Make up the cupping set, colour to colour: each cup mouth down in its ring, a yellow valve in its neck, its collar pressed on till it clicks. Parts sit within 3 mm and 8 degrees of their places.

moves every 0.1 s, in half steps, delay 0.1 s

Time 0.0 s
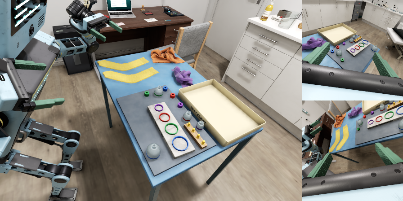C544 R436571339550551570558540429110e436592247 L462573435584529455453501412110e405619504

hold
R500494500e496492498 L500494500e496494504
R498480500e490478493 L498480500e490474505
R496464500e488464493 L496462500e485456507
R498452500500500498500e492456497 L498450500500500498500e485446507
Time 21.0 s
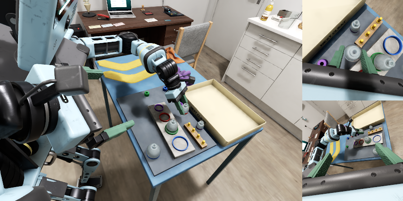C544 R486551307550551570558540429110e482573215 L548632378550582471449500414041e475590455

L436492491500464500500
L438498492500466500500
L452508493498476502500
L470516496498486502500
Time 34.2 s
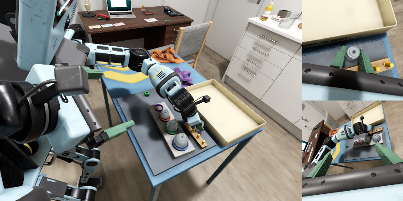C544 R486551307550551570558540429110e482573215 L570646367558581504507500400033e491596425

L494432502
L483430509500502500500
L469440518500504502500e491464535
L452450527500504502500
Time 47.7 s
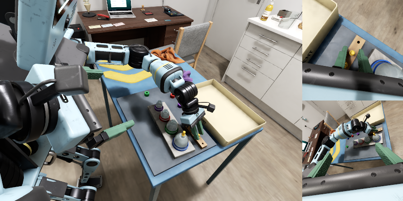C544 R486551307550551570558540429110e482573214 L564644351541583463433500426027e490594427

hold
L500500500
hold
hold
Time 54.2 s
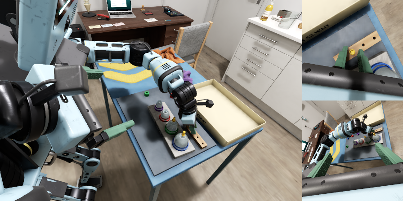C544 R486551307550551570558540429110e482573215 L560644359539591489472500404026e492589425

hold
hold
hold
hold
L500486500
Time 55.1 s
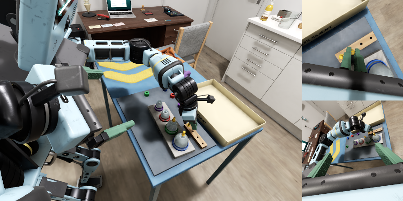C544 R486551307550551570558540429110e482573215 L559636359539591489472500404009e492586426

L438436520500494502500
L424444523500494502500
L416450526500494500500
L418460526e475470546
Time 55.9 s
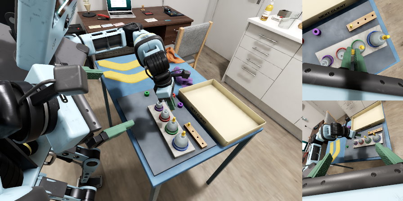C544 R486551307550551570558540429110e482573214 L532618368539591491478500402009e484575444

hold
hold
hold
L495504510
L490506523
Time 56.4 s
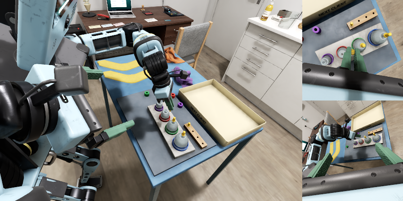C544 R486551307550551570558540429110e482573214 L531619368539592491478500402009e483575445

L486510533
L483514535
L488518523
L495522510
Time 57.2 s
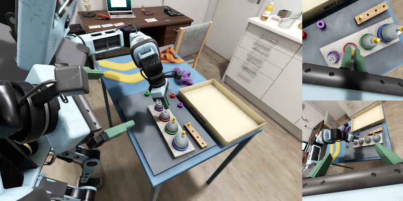C544 R486551307550551570558540429110e482573214 L527626376539592491478500402009e479580452

L500512500
hold
hold
L500500500500500500518
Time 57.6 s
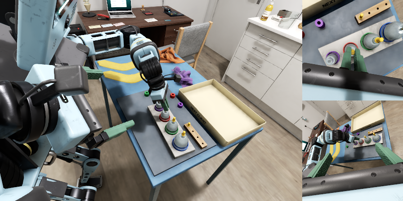C544 R486551307550551570558540429110e482573214 L527629376539592491478500402009e478581452

hold
hold
hold
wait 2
L500490500
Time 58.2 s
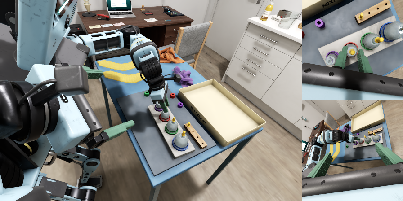C544 R486551307550551570558540429110e482573214 L527629376539592491478500402027e478581452

L504480500500502500500
L522484498500512496500
L541496493498522494500e502496496
L547506491496530494500
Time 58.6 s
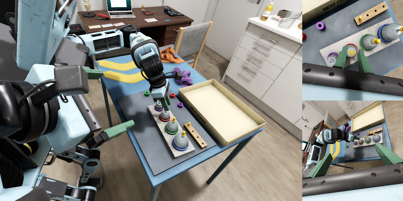C544 R486551307550551570558540429110e482573214 L529626375540591490475500403027e479580452

L543510491497534492500
L539514491497536490500
L537514491495536492500
L535514490495536492500
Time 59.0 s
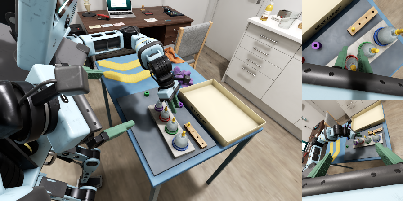C544 R486551307550551570558540429110e482573214 L539628373541588478452500412027e478582452

L535514490495534492500
L537516491492534493500
L539516491492536493500
L537516491494530494500
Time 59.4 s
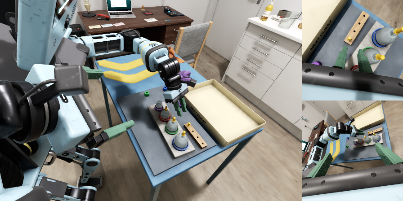C544 R486551307550551570558540429110e482573214 L547631371538585463431500428027e478587452

L533514492496522496500
L518508495498512498500
L506502498
hold
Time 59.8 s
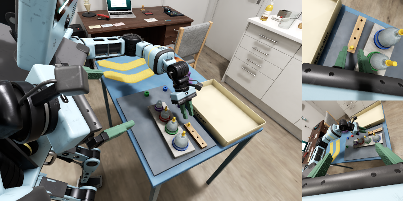C544 R486551307550551570558540429110e482573214 L553634370534582454419500441027e480590449

hold
L504508494
L511518487
L513532483
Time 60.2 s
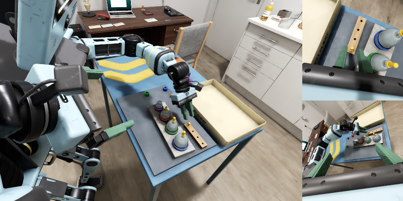C544 R486551307550551570558540429110e482573214 L554635369534582454419500441027e481591448

L513540485
L509536489
L502526496
L500512500
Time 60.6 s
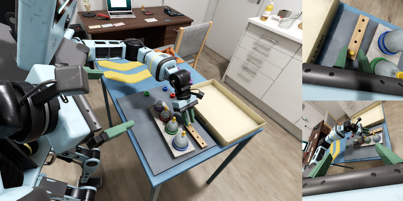C544 R486551307550551570558540429110e482573214 L556643366534582454420500441027e482594444

hold
hold
L500502500500500500473
hold
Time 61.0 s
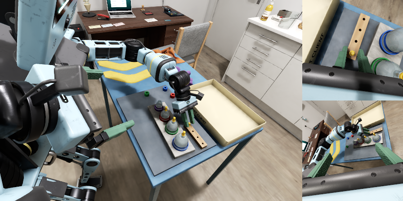C544 R486551307550551570558540429110e482573214 L556643366534582454420500441027e482595444

hold
hold
hold
hold
L500484500e502486502
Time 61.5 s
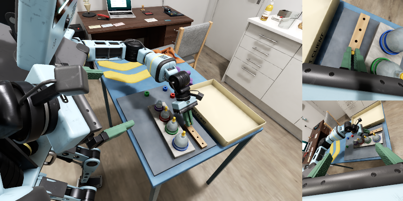C544 R486551307550551570558540429110e482573214 L556644366534582454420500441009e482595444

L498470502500498500500e502476506
L489458507500490500500
L477454512500480500500
L469456520500472500500
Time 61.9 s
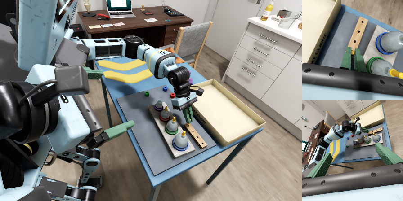C544 R486551307550551570558540429110e482573215 L555637367536582456423500436009e482591446

L462466523500466500500
L462476523500464500500
L464480522500464500500
L464480522500462500500
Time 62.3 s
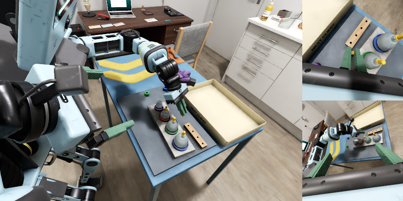C544 R486551307550551570558540429110e482573215 L547630372546582467441500419009e478587452

L462480523500462500500
L462480523500464500500
L462480523500464500500
L458480527500462500500e491482511
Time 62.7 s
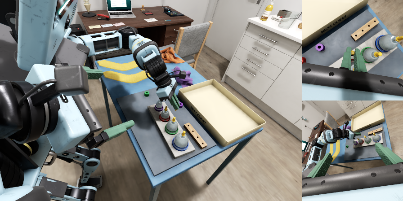C544 R486551307550551570558540429110e482573215 L538625377554582480465500406009e475584456

L454478527500464500500e491480511
L456480523500472502500e493484508
L467486518500480502500
L483492511
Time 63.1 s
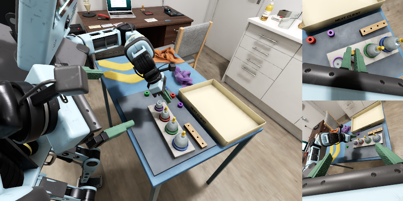C544 R486551307550551570558540429110e482573215 L529621382557582493488500401009e473581458

L496496504500498500500
L500500500
hold
L498502500
L489502511
L480502525
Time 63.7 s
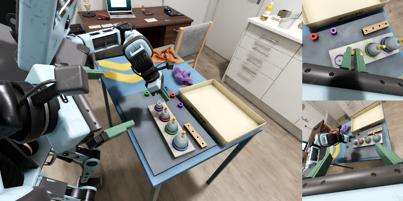C544 R486551307550551570558540429110e482573215 L528620383557582495491500400009e473580459

L474504534
L469508538
L478516527
L491522511
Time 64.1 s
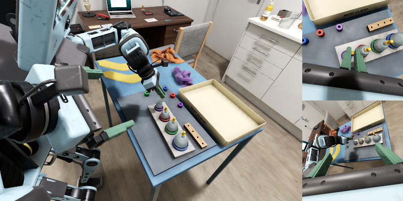C544 R486551307550551570558540429110e482573215 L522621390557582495491500400009e466581465

L500526502
L500526500
L500526500e500508498
L500524500e500506498
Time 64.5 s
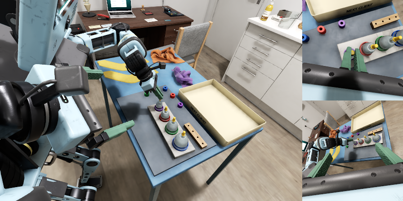C544 R486551307550551570558540429110e482573215 L521627391557582495491500400009e464584466

L500514500
hold
hold
L500500500500500500518
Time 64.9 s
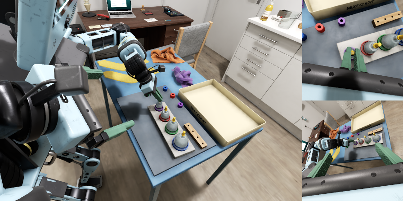C544 R486551307550551570558540429110e482573214 L521630391557582495491500400009e464585466

hold
hold
hold
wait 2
L496488500
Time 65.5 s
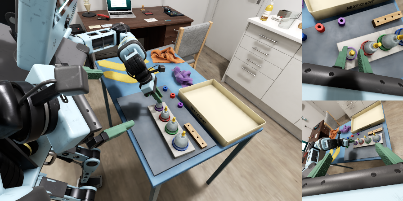C544 R486551307550551570558540429110e482573214 L521630391557582495491500400027e464585466

L492476503500498500500
L485476515500488500500
L478488527500478502503
L475500534500470502500
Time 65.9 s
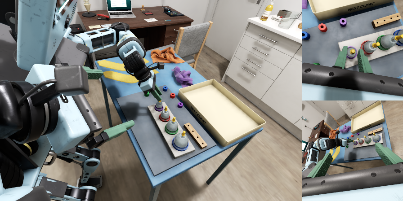C544 R486551307550551570558540429110e482573214 L519626393557582497494500400027e464584467

L475508536500466500503
L475512534500464500500e498500502
L478514532500464502503
L480512533500464502500
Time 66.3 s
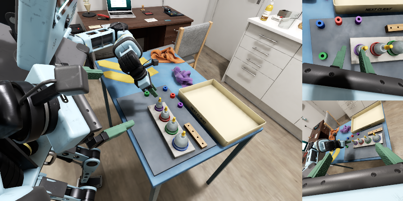C544 R486551307550551570558540429110e482573214 L514627400556583510519500402033e462584468

L480514531500464502503
L480514531500464500500
L480514531500464500503
L480514531500464502500
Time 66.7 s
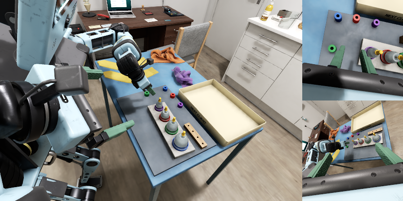C544 R486551307550551570558540429110e482573214 L510630407550583525545500410039e462586468

L478516530500464502503e500504502
L478520532500464502500e500494500
L476522532500466502505e498486502
L480526527500472500500e498488502
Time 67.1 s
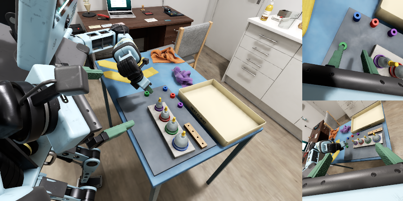C544 R486551307550551570558540429110e482573215 L505634414541584537567500426045e462587468

L487526519500478500500e500492502
L493516510498488500500e500494498
L498506502
L498502500500500502500
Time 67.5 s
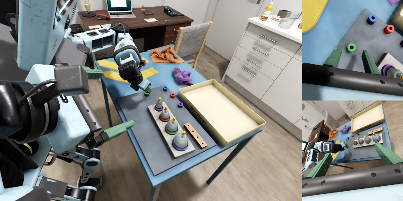C544 R486551307550551570558540429110e482573215 L502639418534584542579499438050e462585468

hold
hold
L506508506
L511518513
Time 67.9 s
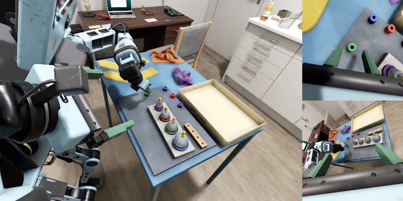C544 R486551307550551570558540429110e482573215 L502639418533584542579500438050e462585468

L513532517
L513540517
L507538509
L502528502
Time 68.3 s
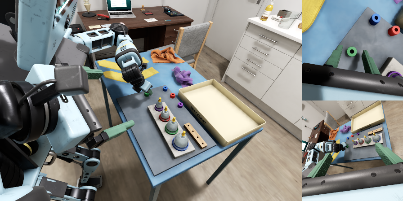C544 R486551307550551570558540429110e482573215 L504645422533584543579500438050e460587469

hold
L500504500
hold
L500500500500500500460
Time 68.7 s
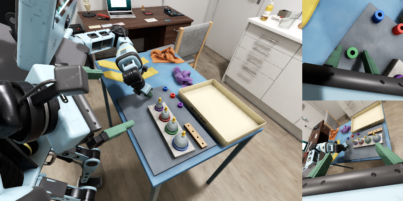C544 R486551307550551570558540429110e482573215 L504649422533584543579500438050e460589469

L500500500500500500460
L500500500500500500460
L500500500500500500468
hold
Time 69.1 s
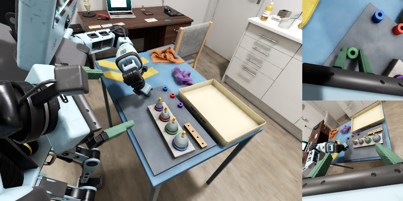C544 R486551307550551570558540429110e482573215 L505649422533584543579500438027e460589469

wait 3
L500482500
L500460498
L505442488500504500500e508468497
L512434479500510500500e515462491
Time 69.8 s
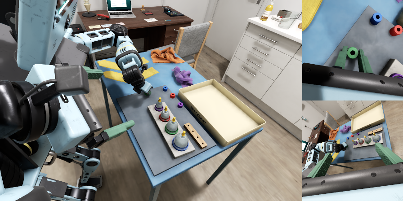C544 R486551307550551570558540429110e482573215 L505645422534584542578500438027e460588470

L521434463500522500500
L526440452500532500500
L528450446500536500500
L528460444500538500500
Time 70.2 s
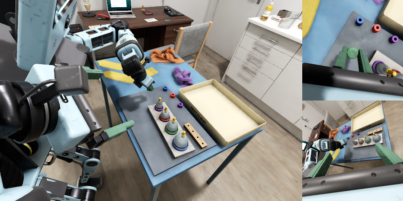C544 R486551307550551570558540429110e482573215 L508631414540584537568500427027e464580467

L528466446500540500500
L528472446500540500500e517482483
L526476448500538500500e515478485
L526478448500538500500
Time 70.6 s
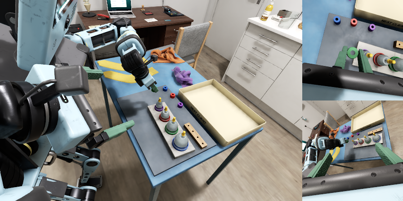C544 R486551307550551570558540429110e482573215 L514623402548584524544500410027e468576463

L526480446500538500500
L526480446500538500500
L524480446498540500500
L524480444498538500500
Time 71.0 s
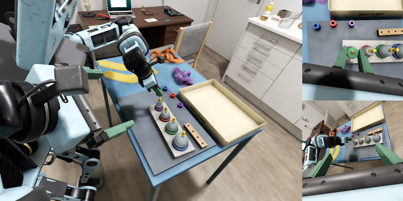C544 R486551307550551570558540429110e482573214 L520619390553584509516501401027e472573459

L526482440500538500500
L529482436500538500500e522488475
L531488432500538500500
L529498434500534500500
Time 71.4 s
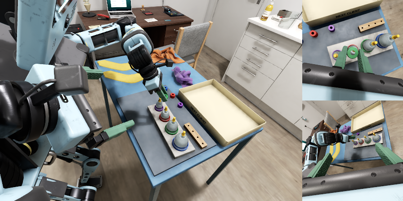C544 R486551307550551570558540429110e482573214 L525614377553584493487500401027e476572455

L522512451500524498500
L512522473498514498500
L505518488498508500500
hold
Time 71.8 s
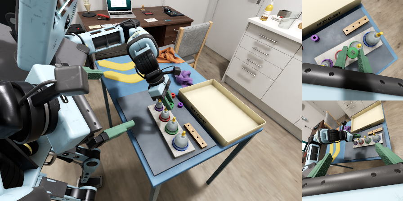C544 R486551307550551570558540429110e482573215 L530616366552584483469500405027e480574449

hold
hold
L509502489
L518504477
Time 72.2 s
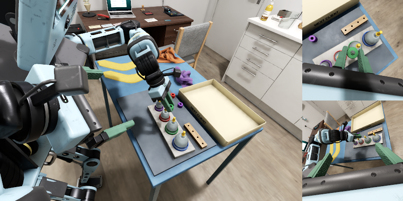C544 R486551307550551570558540429110e482573215 L530617366551584482467500406027e480574449

L524510468
L524516468
L515526481
L504532494e505510492
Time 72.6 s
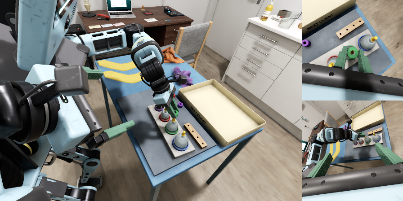C544 R486551307550551570558540429110e482573215 L535620359551584482467500406027e484576443

L500534500
L498534500
L500536500
L500536500
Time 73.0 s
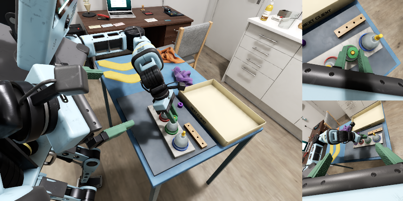C544 R486551307550551570558540429110e482573215 L535628359551584482467500406027e485579442

L500534500502500502500
L498532500502500506500
L500532500
hold
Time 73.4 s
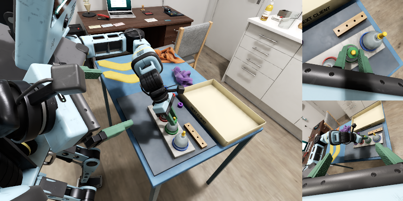C544 R486551307550551570558540429110e482573215 L535631359551584482468500405027e485582442

hold
hold
L500522500502500502500
L500514500500500500500
L500508500
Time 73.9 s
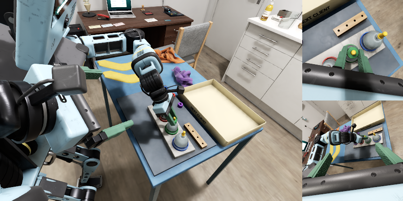C544 R486551307550551570558540429110e482573214 L535631359552584482468500405027e485582442

L500502500502500502518
L500500500
hold
hold
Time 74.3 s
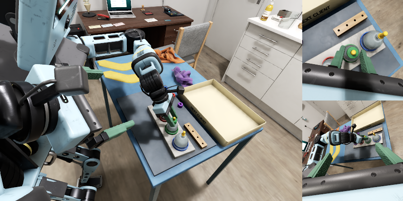C544 R486551307550551570558540429110e482573215 L535631359551584483468500405045e485582442

hold
hold
L496482502
L492464505e495474508
L491450515e491468513
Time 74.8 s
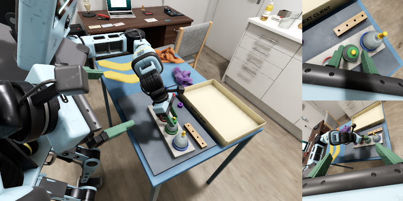C544 R486551307550551570558540429110e482573215 L535629359551584483468500405045e485581442

L492448528500498500500e484470523
L501464546500492500500e478478532
L512486563500488500500
L523512578500484500500
